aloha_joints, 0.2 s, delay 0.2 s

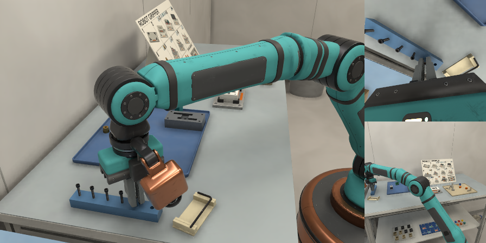R joints -57 35 55 0 90 -90, 568 778 42, 0 0 -100, -55 -84 0, 6. Camera 254 1189 495, 39 -78 -48, -90 -44 -2
[-0.994, 0.608, 0.955, -0.006, 1.575, -1.570, 0.06]

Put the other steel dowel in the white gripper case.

[-0.995, 0.618, 0.887, -0.006, 1.634, -1.570, 0.00]
